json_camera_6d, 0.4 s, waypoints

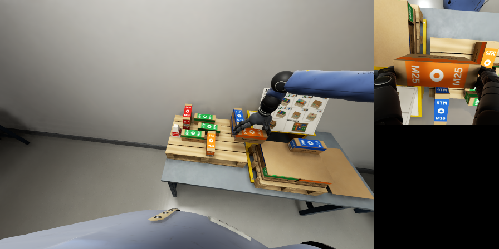R 404 52 827, 0 64 77, -99 -10 9, 152, tips 0 -99 172, 15 99 173, -15 99 173. Base. Camera 992, -1 -64 -77
{"arm": {"position": [0.404, 0.052, 0.827], "rotation": [-0.135, 0.763, -0.632, -0.991, -0.102, 0.090], "gripper": 0.152, "thumb": [0.000, -0.099, 0.172], "index": [0.015, 0.099, 0.173], "middle": [-0.015, 0.099, 0.173]}, "base": [0.000, 0.000, 0.000]}

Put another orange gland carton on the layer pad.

{"arm": {"position": [0.505, 0.046, 0.808], "rotation": [-0.162, 0.760, -0.630, -0.987, -0.121, 0.108], "gripper": 0.152, "thumb": [0.000, -0.084, 0.179], "index": [0.015, 0.086, 0.178], "middle": [-0.015, 0.087, 0.178]}, "base": [0.000, 0.001, 0.000]}
